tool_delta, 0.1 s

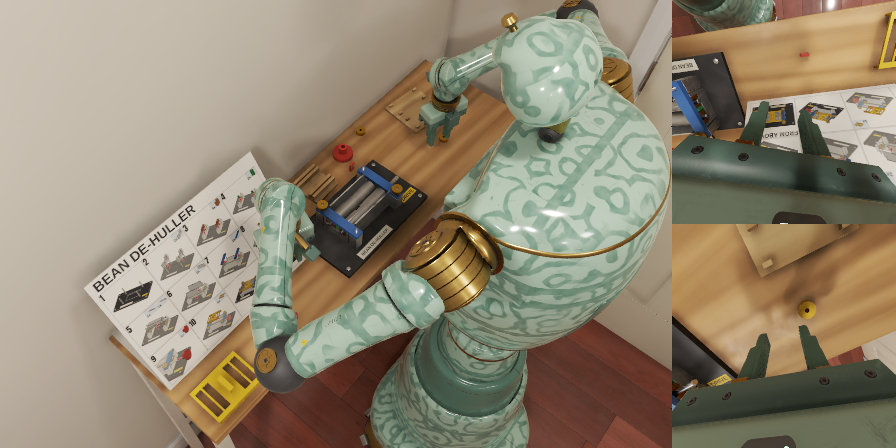R 264 1233 1082, 1 100 0, 85 -1 52, 39. L -97 1148 670, 0 100 0, -88 0 -48, 40. Base. Camera 1286, 0 83 55, 100 0 0

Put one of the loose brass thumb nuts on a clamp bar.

R516532512500500495500 L506508501500501499500 B500500500
